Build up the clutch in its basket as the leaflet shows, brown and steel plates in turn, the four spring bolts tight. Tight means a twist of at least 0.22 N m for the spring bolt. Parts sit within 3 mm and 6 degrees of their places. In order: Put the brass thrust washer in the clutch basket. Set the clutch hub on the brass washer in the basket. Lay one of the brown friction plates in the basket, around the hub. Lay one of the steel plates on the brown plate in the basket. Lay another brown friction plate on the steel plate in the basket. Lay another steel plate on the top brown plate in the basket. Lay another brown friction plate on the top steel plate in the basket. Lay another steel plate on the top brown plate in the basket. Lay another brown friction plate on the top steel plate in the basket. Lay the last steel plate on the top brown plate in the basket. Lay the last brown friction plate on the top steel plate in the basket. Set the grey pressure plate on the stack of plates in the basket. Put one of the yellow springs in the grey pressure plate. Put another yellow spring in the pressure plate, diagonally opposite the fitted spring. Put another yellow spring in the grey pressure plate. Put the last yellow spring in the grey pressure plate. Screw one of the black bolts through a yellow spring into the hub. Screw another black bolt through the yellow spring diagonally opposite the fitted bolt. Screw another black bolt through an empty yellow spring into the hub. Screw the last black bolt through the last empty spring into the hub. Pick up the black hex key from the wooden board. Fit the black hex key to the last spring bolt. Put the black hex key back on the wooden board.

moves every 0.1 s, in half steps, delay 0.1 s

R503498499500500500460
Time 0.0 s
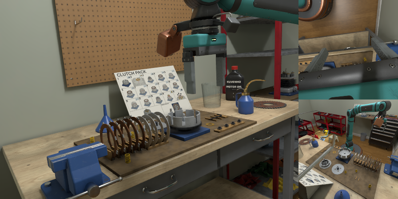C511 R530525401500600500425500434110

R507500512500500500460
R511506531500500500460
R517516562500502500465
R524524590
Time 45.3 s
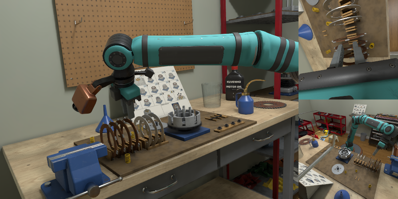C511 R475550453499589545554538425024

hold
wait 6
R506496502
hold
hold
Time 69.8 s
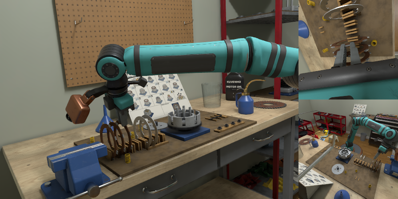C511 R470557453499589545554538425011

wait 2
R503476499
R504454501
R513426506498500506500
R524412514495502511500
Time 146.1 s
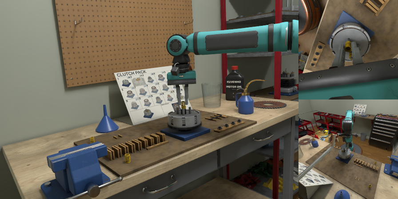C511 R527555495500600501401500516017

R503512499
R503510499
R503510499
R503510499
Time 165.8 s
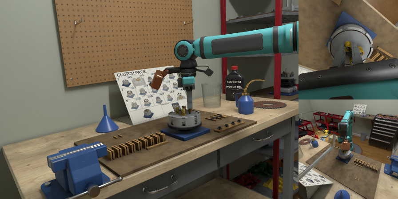C511 R534560501500600500484500401017

R503508499500500500510
R501504498500500500509
hold
hold
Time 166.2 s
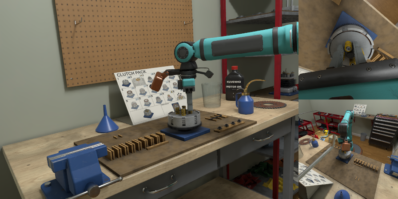C511 R534562501500600500484500401026

hold
hold
R503476499
R507456500499496502494
R530446498499466502500
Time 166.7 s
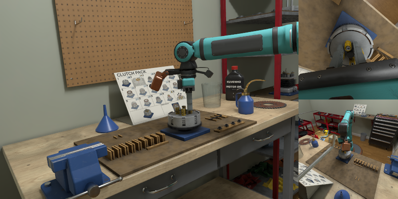C511 R534559501500600500484500401020

R557454497500432500500
R583476495500400500500
R597502495500384500500
R600536494500378500500
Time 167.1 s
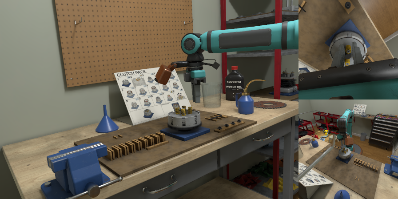C511 R543554500500600500523500403020

R598564493500378500500
R585588494500392500500
R573600495500410500500
R553592497500436500500
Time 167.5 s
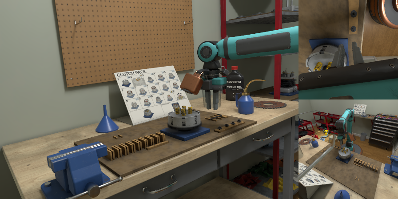C511 R560567499500600500582500442020

R535574497500458500500
R521544497501478498500
R511522498
hold
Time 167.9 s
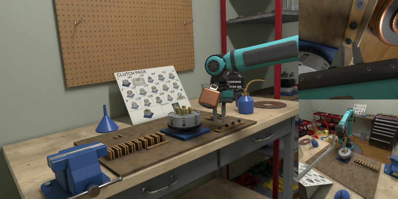C511 R564577499500600500591500458020

hold
hold
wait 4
R500510500499498502500
R500520500
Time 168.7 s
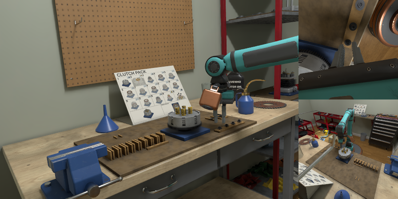C511 R564577499500600500591500459020

R500526500
R501524498
R501516498
R501510498
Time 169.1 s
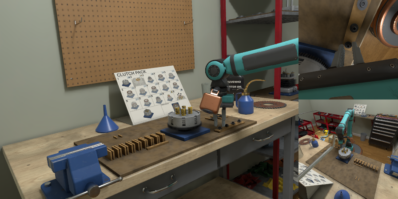C511 R564582499500600500591500459020

hold
hold
hold
R501498498500500500480
hold
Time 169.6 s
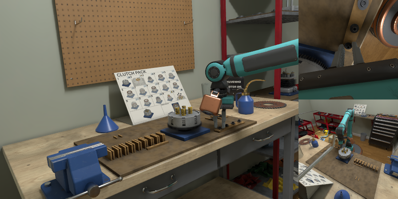C511 R564583499500600500591500459020

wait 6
R501500498
hold
hold
R501486498
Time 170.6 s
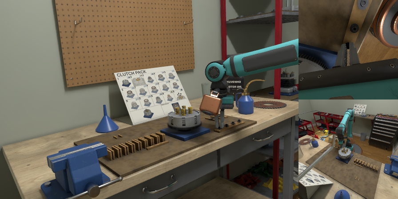C511 R564583499500600500591500459008

R498472499
R490448501500498500500
R477430502500496500500
R457410503500492500500
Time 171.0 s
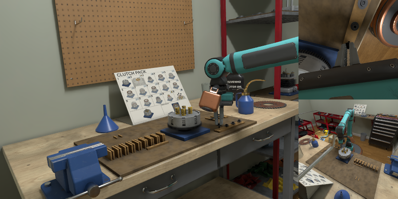C511 R563578499500600500592500460008

R437398504500490500500
R420392505500486500500
R407398506500484500500
R396412508500482500500
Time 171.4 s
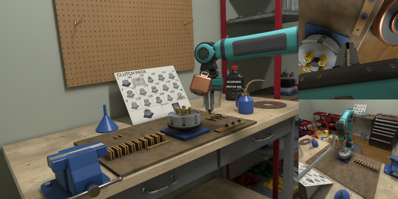C511 R550560500500600500594500467008

R385432507500482500500
R376456509500480500500
R375480508499480502500
R397500506499482502500
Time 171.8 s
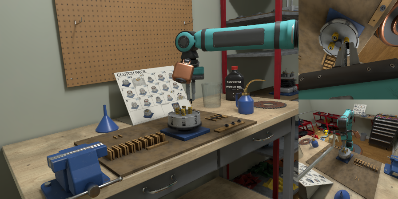C511 R531551502501600500597499477008

R427512505
R463510502502492501500
R484504502
R497500501500498500500
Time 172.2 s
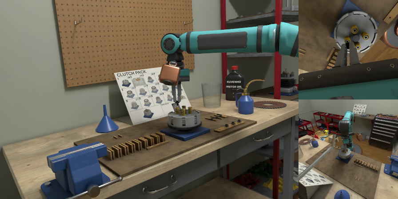C511 R521553503500600500599500483008

hold
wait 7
R504496501
hold
hold
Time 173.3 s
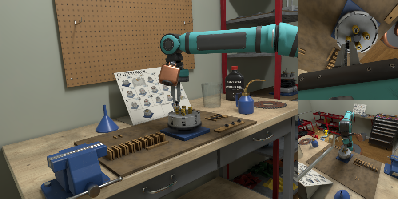C511 R521553503500600499599500483008

hold
R503498499
R504502501
R504506501502502501500
R504510501
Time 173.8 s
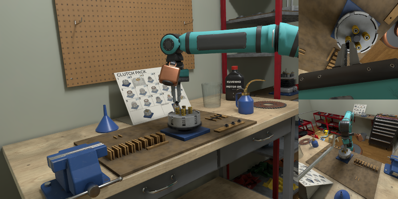C511 R521553503500600500599500483008

R504510501
R503510499
R503510499
R503512499
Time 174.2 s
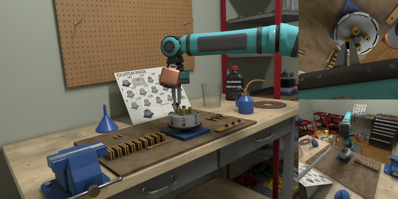C511 R521555503500600500598500482008

R503512499
hold
R503496499
hold
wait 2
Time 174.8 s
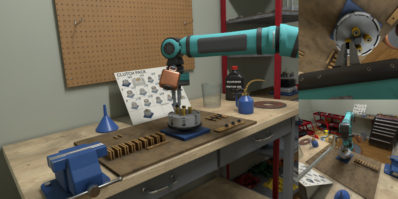C511 R521557503500600500598500482008

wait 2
R504498501500546500500
R504498501500592500500
R504498501500628500500
R503498499500640500500
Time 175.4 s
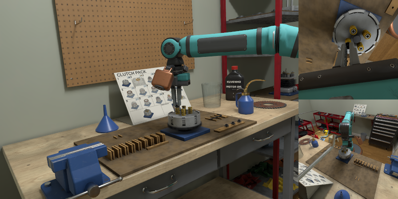C511 R521557503500600500584500446008

R503498499502644501500
R503498499502646501500
R504498501502646501500
R504498501502646501500
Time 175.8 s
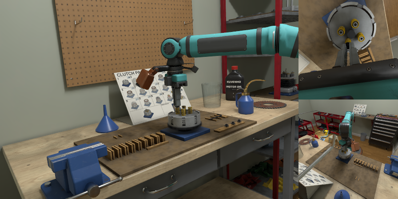C511 R521557503500600500526500404008

R504498501500646500500
R504498501501646498500
R504498501501646498500
R503498499501646498500
